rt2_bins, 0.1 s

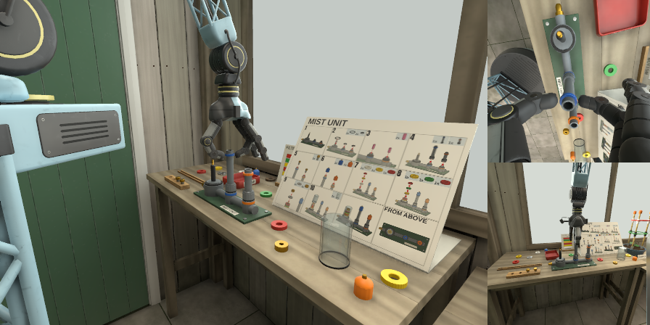R 502 -204 152, -1 0 -100, 67 -75 -1, 34, tips 0 -31 157, 30 103 172, 0 26 160, -30 102 173. Camera -216 -461 312, 93 28 -23, 28 -96 -1

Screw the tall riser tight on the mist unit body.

0 128 128 128 129 128 171 193 128 129 128 128 130 126 128 128 128 128 131 126
